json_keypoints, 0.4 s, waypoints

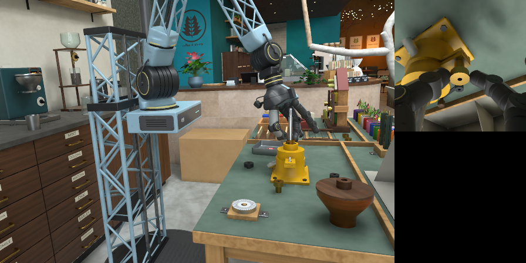R 568 -125 107, 28 -16 -95, 61 79 5, 25, tips 0 -25 176, 30 94 176, 0 23 178, -30 102 173. Camera 544 -1109 349, -28 94 -21, 96 27 -6
{"arm": {"points": [534.7, -106.5, 220.9, 554.4, -142.9, 106.1, 581.4, -107.5, 108.2], "thumb": [0.0, -25.2, 175.8], "index": [30.3, 94.4, 175.5], "middle": [0.0, 22.6, 177.8], "ring": [-30.3, 102.5, 172.7]}}

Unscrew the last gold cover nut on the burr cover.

{"arm": {"points": [553.5, -90.5, 220.5, 544.6, -132.6, 105.4, 594.7, -116.0, 107.6], "thumb": [0.0, -30.4, 175.0], "index": [30.3, 96.9, 174.3], "middle": [0.0, 26.7, 177.6], "ring": [-30.3, 104.1, 172.5]}}
